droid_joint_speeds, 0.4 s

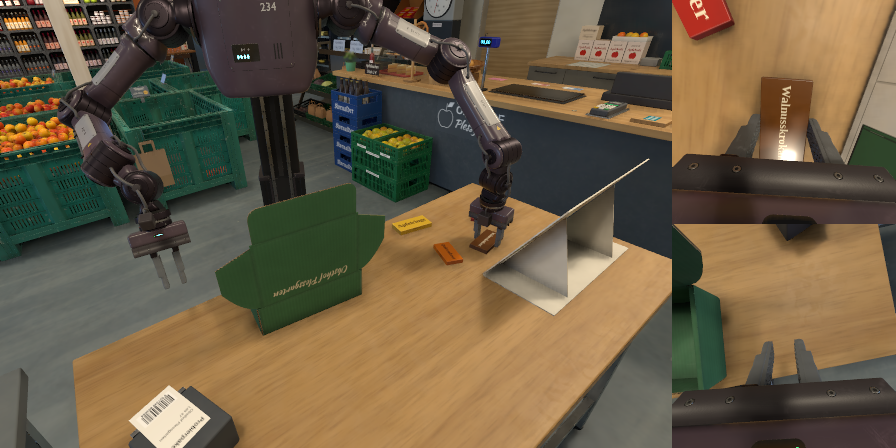R joints 19 50 -40 100 -53 -38 -102, 484 -227 930, 35 14 -93, 36 -93 0, 24. L joints 16 67 -57 55 -48 -6 17, 283 610 797, -8 11 -99, 81 59 0, 54. Torso joints 906. Base. Camera 1123 71 1427, -85 8 -53, 12 99 -5

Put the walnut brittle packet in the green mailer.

[0.00, 0.00, 0.00, 0.00, 0.00, 0.00, 0.00, 0.78, -0.17, 0.81, 0.19, 1.10, -0.22, 0.02, 0.47, 0.65, 0.000, 0.000, 0.000, 0.000]
